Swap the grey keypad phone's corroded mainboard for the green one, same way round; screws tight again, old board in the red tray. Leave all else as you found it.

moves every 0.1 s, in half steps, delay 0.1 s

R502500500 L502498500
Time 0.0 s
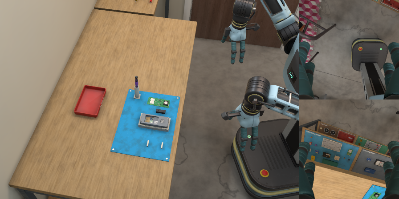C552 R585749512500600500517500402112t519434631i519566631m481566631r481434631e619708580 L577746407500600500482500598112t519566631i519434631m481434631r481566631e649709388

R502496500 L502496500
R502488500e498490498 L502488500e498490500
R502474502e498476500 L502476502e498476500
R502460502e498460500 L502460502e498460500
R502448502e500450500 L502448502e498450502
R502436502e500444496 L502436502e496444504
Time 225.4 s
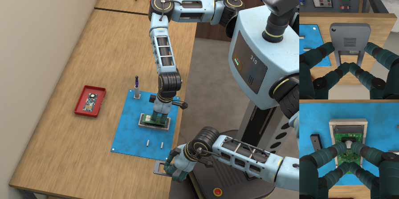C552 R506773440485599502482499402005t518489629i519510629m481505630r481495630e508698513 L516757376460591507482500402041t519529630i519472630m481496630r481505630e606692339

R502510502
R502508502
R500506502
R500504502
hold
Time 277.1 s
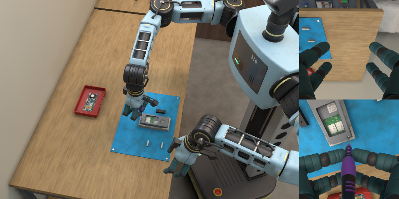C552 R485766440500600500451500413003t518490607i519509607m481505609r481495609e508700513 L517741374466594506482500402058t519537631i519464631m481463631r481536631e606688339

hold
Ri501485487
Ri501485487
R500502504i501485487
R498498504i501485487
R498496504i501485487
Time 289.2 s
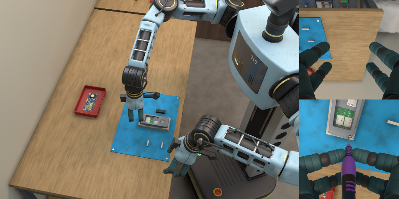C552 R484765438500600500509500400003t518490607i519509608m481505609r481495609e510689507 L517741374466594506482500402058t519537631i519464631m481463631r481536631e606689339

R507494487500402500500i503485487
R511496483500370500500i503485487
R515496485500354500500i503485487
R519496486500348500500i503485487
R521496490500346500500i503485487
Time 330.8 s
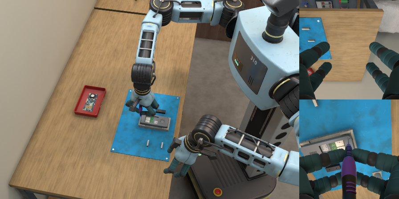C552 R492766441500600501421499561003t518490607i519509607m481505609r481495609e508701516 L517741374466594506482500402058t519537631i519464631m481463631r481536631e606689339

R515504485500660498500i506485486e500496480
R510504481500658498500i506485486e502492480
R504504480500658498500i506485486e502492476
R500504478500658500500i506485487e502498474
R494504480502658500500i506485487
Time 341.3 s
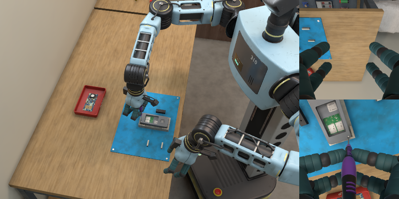C552 R485766440499600499452499412003t518490607i519509607m481505609r481495609e508703514 L517741374466594506482500402058t519537631i519464631m481463631r481536631e606689339

Ri507485487
Ri507485487
Ri507485487
Ri507485487
Ri507485487
Ri507485487
Ri507485487
Ri507485487
R502506504500508500500i507485487
R507506507500548500500i507485487
R511506513500596500500i507485487
R517504515500632500500i507485487e499494508
R521504514502650500500i507485487e501492512
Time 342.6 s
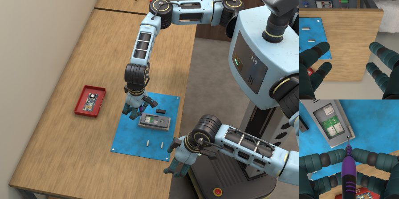C552 R486766441499600500429499430003t518490607i519509607m481505609r481495609e508703515 L517741374466594506482500402058t519537631i519464631m481463631r481536631e606689339

R523504512502656500500i507485487e501490506
R525506508502660500500i507485486
R526504502502660500500i507485487
R526506496500660500500i507485487
R523506490500658500500i507485487
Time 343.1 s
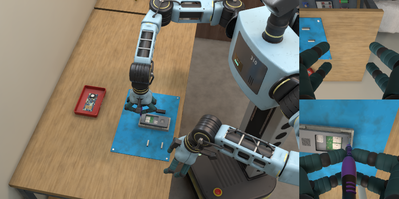C552 R490766443499600501405499530003t518490607i519509607m481505609r481495609e508701516 L517741374466594506482500402058t519537631i519464631m481463631r481536631e606689339

R519506486500658500500i507485487
R517504482502658500500i507485486
R512504481502660498500i507485487
R506504479500660498500i507485487
R500506478500660498500i507485487
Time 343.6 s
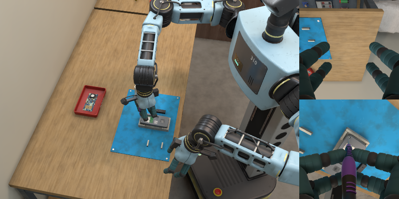C552 R493766439500600501483499598003t518490607i519509607m481505609r481495609e508701513 L517741374466594506482500402058t519537631i519464631m481463631r481536631e606689339

R494506480500660500500i507485487
R490506481500658500500i507485487
R487506485500658498500i507485487e502496478
R483506489500658498500i507485487
R481504494500660498500i507485487
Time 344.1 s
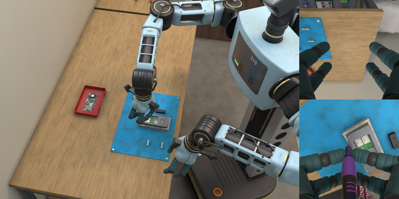C552 R492766434501600499580500561003t518490607i519509607m481505609r481495609e508701509 L517740374465594506482500402058t519537631i519464631m481463631r481536631e606689339

R478506498500660498500i507485487
R478506504500660500500i507485487
R479506508500658500500i507485487
R481506514500660500500i507485487
R481506518498660500500i507485487
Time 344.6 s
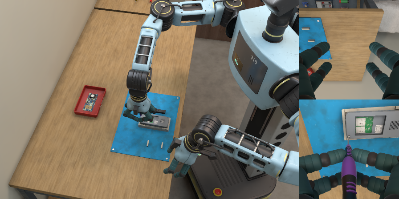C552 R487766434500600499590500457003t518490607i519509607m481505609r481495609e509700508 L517741374466594506482500402058t519537631i519464631m481463631r481536631e606689339

R486506523498660500500i507485487
R490506525498650500500i507485487
R494506521500610498500i507485487
R499506512500562498500i507485487
Ri507485487
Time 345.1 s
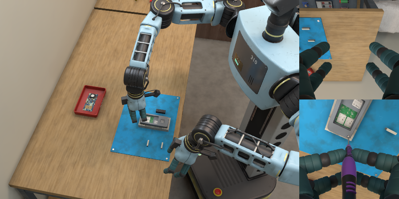C552 R484766437499600499515499401003t518490607i519509607m481505609r481495609e508699510 L517741374466594506482500402058t519537631i519464631m481463631r481536631e606689339

R500506504500508500500i507485487
Ri507485487
Ri507485487
Ri507485487
Ri507485487
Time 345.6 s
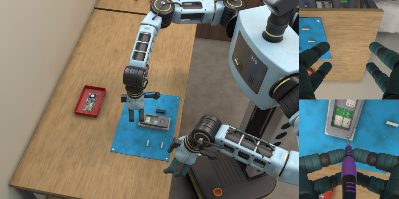C552 R484766438499600499509499400003t518490607i519509607m481505609r481495609e508699510 L517741374465594506482500402058t519537631i519464631m481463631r481536631e606689339

Ri507485487
R500502504i507485487
R503498506i507485487
R504498504i507485487
R506498503i507485486
R510500501i507485486
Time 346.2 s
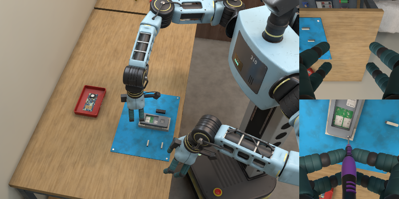C552 R484765438499600499509499400003t518490607i519509608m481505609r481495609e508699511 L517741374466594506482500402058t519537631i519464631m481463631r481536631e606689339

R512498501i507485486
R510496501i507485486
R508494501500496500500i507485486
R504494500500484500500i507485486
R504494496500462500500i507485486
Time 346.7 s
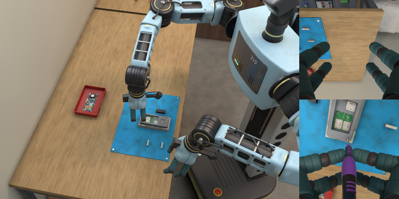C552 R486765438499600499510499400003t518490607i519509608m481505609r481495609e508698511 L517741374466594506482500402058t519537631i519464631m481463631r481536631e606689339

R505496490500422500500i507485486
R509496485498386500500i507485486
R513496485498360500500i507485486e501504484
R515496487500350500500i507485486e503500486
R519496490500346500500i507485486
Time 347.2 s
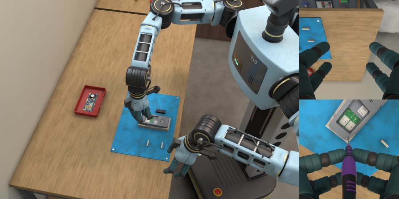C552 R487764435500600498568499426003t518490607i519509608m481505609r481495609e509699509 L517741374466594506482500402058t519537631i519464631m481463631r481536631e606689339

R522496494500346500500i507485486
R522494498500346500500i507485486
R522496504498346500500i507485486
R521496510498346500500i507485486
R519496514500346500500i507485486
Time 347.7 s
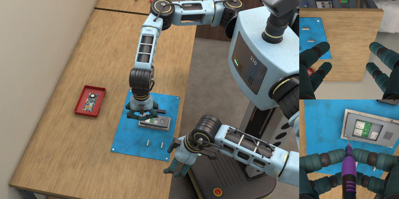C552 R491764434501600499597499524003t518490607i519509608m481505609r481495609e509700509 L517741374466594506482500402058t519537631i519464631m481463631r481536631e606689339

R518496519500346500500i507485486
R514498521500346500500i507485486
R508498523500346500500i507485486
R504498526500346500500i507485486e498500518
R500498528500346500500i507485486e500498520
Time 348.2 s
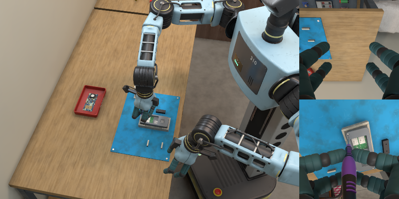C552 R494763437501600501526499597003t518490607i519509608m481505609r481495609e508701513 L517741374466594506482500402058t519537631i519464631m481463631r481536631e606689339

R494500527500346500500i507485486e500496522
R490502527500346500500i507485486
R484498522500346500500i507485486
R482498520500346500500i507485486
R477498514500346500500i507485486
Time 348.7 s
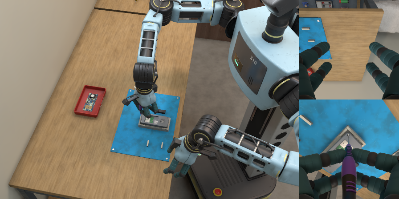C552 R492763442500600501427499569003t518490607i519509608m481505609r481495609e508701516 L517741374466594506482500402058t519537631i519464631m481463631r481536631e606689339

R477498510500346500500i507485486
R476500504500346500500i507485486
R476500500500346500500i507485486
R477500494500346500500i507485486
R481498490500344500500i507485486
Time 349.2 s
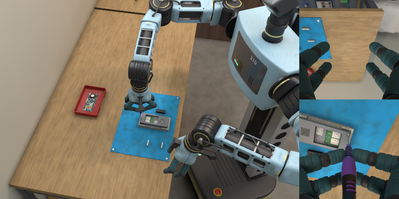C552 R487763443499600501405499469003t518490607i519509608m481505609r481495609e508702516 L517741374466594506482500402058t519537631i519464631m481463631r481536631e606689339

R485498487500358500500i507485486
R491498491500402500500i507485486
Ri507485486
Ri507485486
Ri507485486
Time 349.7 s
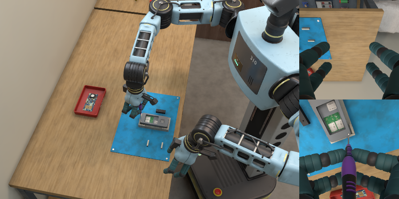C552 R484763441499600500451499413003t518490607i519509608m481505609r481495609e508703514 L517741374466594506482500402058t519537631i519464631m481463631r481536631e606689339

R502500502498498500500i507485486
Ri507485486
Ri507485486
R502498504500500500500i507485486
R502502502i507485486
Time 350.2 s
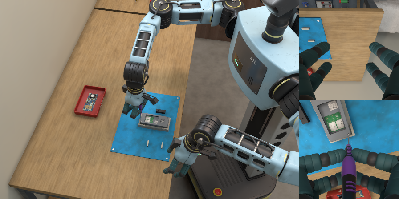C552 R484763441499600499452499412003t518490607i519509608m481505609r481495609e508703515 L517741374466594506482500402058t519537631i519464631m481463631r481536631e606689339

R504504502i507485486
R506508499i507485486
R504508500i507485486
R504508502t500510493i507485486
R502508502i507485486
R502508502i507485486
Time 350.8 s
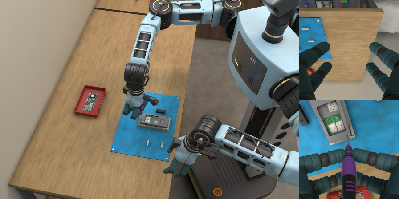C552 R485765441499600500452499412003t518490607i519509608m481505609r481495609e508704514 L517741374466594506482500402058t519537631i519464631m481463631r481536631e606689339

R500508502i507485486
Ri507485486
Ri507485486
Ri507485486
Ri507485486
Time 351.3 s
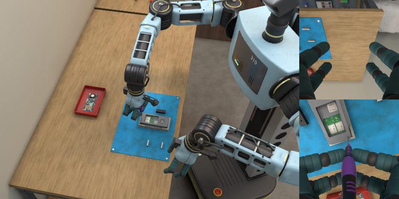C552 R485766440499600499452499412003t518490607i519509607m481505609r481495609e508704514 L517740374465594506482500402058t519537631i519464631m481463631r481536631e606689339

Ri507485486
Ri507485486
Ri507485486
Ri507485486
Ri507485486
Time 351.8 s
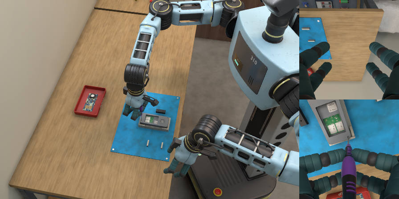C552 R485766440499600499452499412003t518490607i519509607m481505609r481495609e508704514 L517741374466594506482500402058t519537631i519464631m481463631r481536631e606689339

Ri507485486
Ri507485486
R502502504i507485486
R500496504i507485486e500492496
Ri507485486
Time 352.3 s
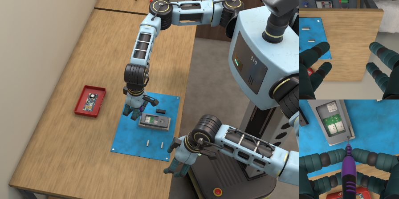C552 R485766440499600499452499412003t518490607i519509607m481505609r481495609e508704514 L517741374466594506482500402058t519537631i519464631m481463631r481536631e606689339

R500498502i507485486
R502502502i507485486
R502506502i507485486
R502506502i507485486
Ri507485486
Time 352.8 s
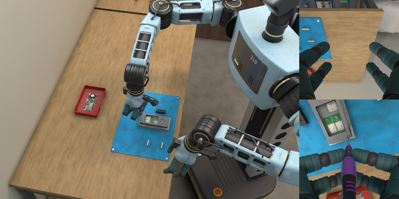C552 R485766441499600499452499412003t518490607i519509607m481505609r481495609e508703514 L517740374465594506482500402058t519537631i519464631m481463631r481536631e606689339

Ri507485486
Ri507485486
Ri507485486
Ri507485486
Ri507485486
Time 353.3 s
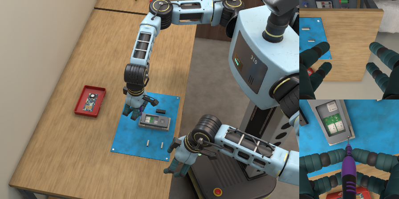C552 R485766440499600499452499412003t518490607i519509607m481505609r481495609e508703514 L517741374466594506482500402058t519537631i519464631m481463631r481536631e606689339

Ri507485486
Ri507485486
Ri507485486
Ri507485486
Ri507485486
Ri507485486
Ri507485486
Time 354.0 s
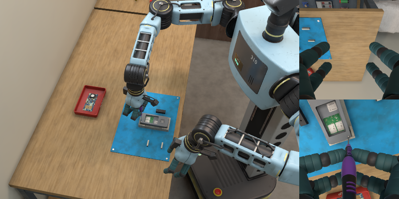C552 R485766440499600499452499412003t518490607i519509607m481505609r481495609e508703514 L517741374466594506482500402058t519537631i519464631m481463631r481536631e606689339

Ri507485486
Ri507485486
Ri507485486
Ri507485486
Rt499510492i507485486
Ri507485486
Ri507485486
Ri507485486
Rt500510492i507485486
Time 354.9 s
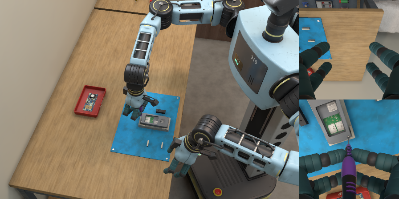C552 R485766440499600499452499412003t518490607i519509607m481505609r481495609e508703514 L517741374466594506482500402058t519537631i519464631m481463631r481536631e606689339

R505504506500522500500i507485486
R509506509500568500500i507485486
R513506513500612500500i507485486
R517506515502642500500i507485486
R521504514502654500500i507485487
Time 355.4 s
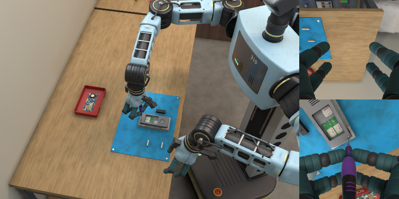C552 R486766441499600499423499436003t518490607i519509607m481505609r481495609e508703515 L517741374466594506482500402058t519537631i519464631m481463631r481536631e606689339

R523504510502658500500i507485487
R524506504502658500500i507485487
R526506498502658500500i507485487e500498496
R526506494500660500500i507485487e501496490
R523506490500660500500i507485487e499496486
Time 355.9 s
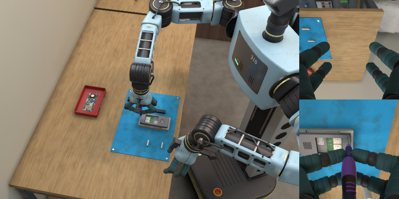C552 R490766442500600501407499538003t518490607i519509607m481505609r481495609e508703516 L517740374466594506482500402058t519537631i519464631m481463631r481536631e606688339

R517504486500660500500i507485486e501498484 Le500504500
R513504483502658500500i507485487
R508504481502658500500i507485487
R504504480502658498500i507485487
R498506480500660498500i507485486
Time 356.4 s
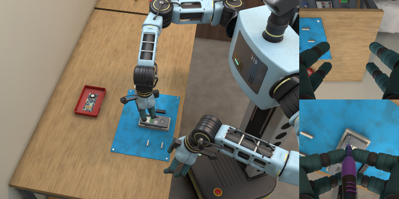C552 R493766438500600501491499600003t518490607i519509607m481505609r481495609e508702513 L517741374466594506482500402058t519537631i519464631m481463631r481536631e606689339

R492506481500660498500i507485486
R488506483500660500500i507485487
R485506487500660500500i507485487
R483506491500658500500i507485487
R480506496500658498500i507485487
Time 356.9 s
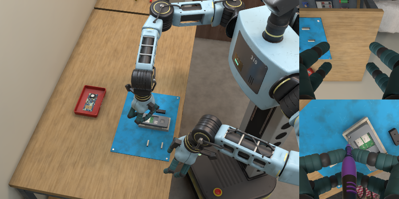C552 R491766434500600500585500553003t518490607i519509607m481505609r481495609e508702509 L517741374466594506482500402058t519537631i519464631m481463631r481536631e606689339

R478506500500658498500i507485487e501498488
R478506506500660498500i507485487e502492496
R479506510500660500500i507485487e500496498
R481506516500660500500i507485487e501496508
R486506519498660500500i507485487
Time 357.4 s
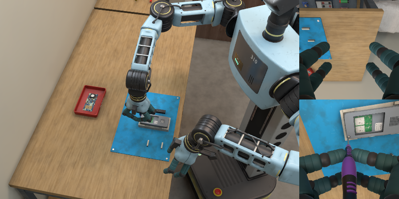C552 R487766434500600499586500449003t518490607i519509607m481505609r481495609e509701508 L517741374466594506482500402058t519537631i519464631m481463631r481536631e606688339

R488506523498660500500i507485487
R492506523498638500500i507485487
R493506517500590500500i507485487
R497506510500546500500i507485487
Ri507485487
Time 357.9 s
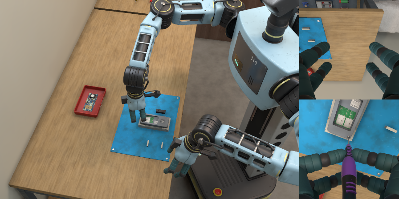C552 R484766437499600499513499401003t518490607i519509607m481505609r481495609e508700511 L517740374466594506482500402058t519537631i519464631m481463631r481536631e606689339

Ri507485487
Ri507485487
Ri507485487
Ri507485487
Ri507485486
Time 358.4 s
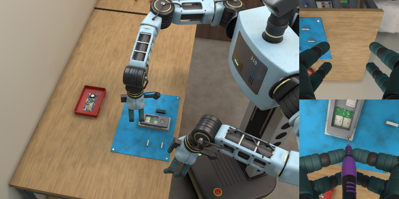C552 R484766438499600499509499400003t518490607i519509607m481505609r481495609e508700511 L517741374466594506482500402058t519537631i519464631m481463631r481536631e606689339

R502504504i507485486
R502500504i507485487
R504498504i507485487
R506498503i507485486
R508500503i507485486
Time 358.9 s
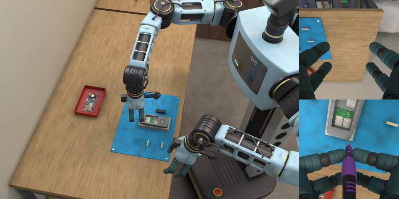C552 R484765438499600499509499400003t518490607i519509608m481505609r481495609e508700511 L517741374466594506482500402058t519537631i519464631m481463631r481536631e606689339

R510500501i507485486
R510498501i507485486
R510494501i507485486
R508494499500492500500i507485486
R504494498500478500500i507485486
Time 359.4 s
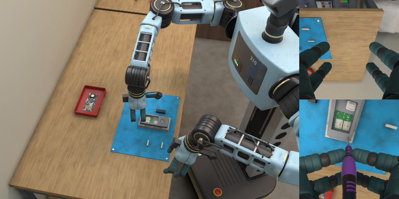C552 R486765438499600499509499400003t518490607i519509608m481505609r481495609e508699511 L517741374466594506482500402058t519537631i519464631m481463631r481536631e606689339

R503496494500444500500i507485486
R505496490500406500500i507485486
R509496485500372500500i507485486
R513496485500356500500i507485486
R517496486500348500500i507485486
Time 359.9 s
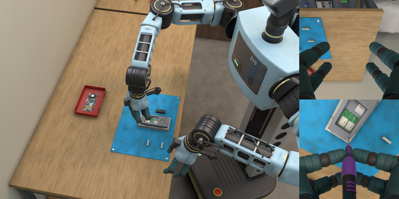C552 R487764435500600499558499419003t518490607i519509608m481505609r481495609e508700509 L517741374466594506482500402058t519537631i519464631m481463631r481536631e606689339

R519494490500346500500i507485486
R522494496500346500500i507485486
R522496502498346500500i507485486
R523496506498346500500i507485486
R521496512500346500500i507485486
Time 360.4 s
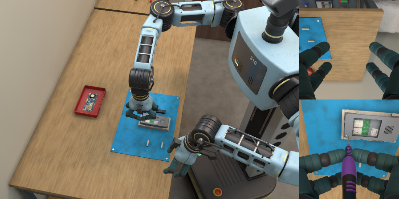C552 R491764434501600499599499511003t518490607i519509608m481505609r481495609e508701509 L517741374466594506482500402058t519537631i519464631m481463631r481536631e606689339

R520496516500346500500i507485486
R516498519500346500500i507485486e499494514
R512498521500346500500i507485486e500494518
R506498526500346500500i507485486
R502498528500346500500i507485486
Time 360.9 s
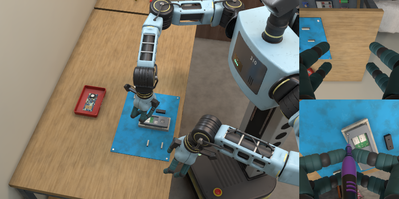C552 R494763437501600500538500593003t518490607i519509608m481505609r481495609e508701512 L517741374466594506482500402058t519537631i519464631m481463631r481536631e606690339

R498498526500346500500i507485486
R492500525500346500500i507485486
R488500523500346500500i507485486
R484500522500346500500i507485486
R481498518500346500500t500510493i507485486
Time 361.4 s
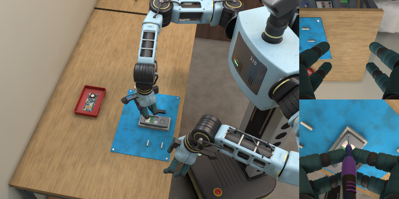C552 R492763441500600501437499577003t518490607i519509608m481505609r481495609e508702516 L517741374466594506482500402058t519537631i519464631m481463631r481536631e606690339

R479498512500346500500i507485486
R477498508500346500500i507485486e500498500
R476500502500346500500i507485486
R476500498500346500500i507485486
R479500494500346500500i507485486
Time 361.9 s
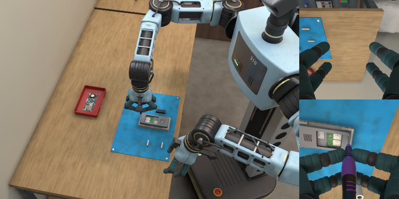C552 R488763443499600501402499482003t518490607i519509608m481505609r481495609e508702517 L517741374466594506482500402058t519537631i519464631m481463631r481536631e606689339

R481498488500346500500i507485486
R487498489500374500500i507485486
R493498493500420502500i507485486
Ri507485486
Ri507485486
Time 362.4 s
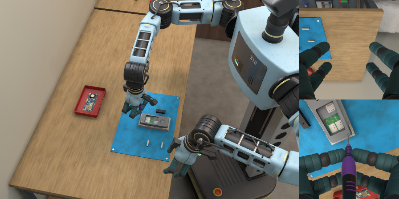C552 R484763441499600500450499414003t518490607i519509608m481505609r481495609e508703514 L517741374466594506482500402058t519537631i519464631m481463631r481536631e606689339

Ri507485486
Ri507485486
R502500502i507485486
R502504502498500498500i507485486
R504508502i507485486
R504510502i507485486
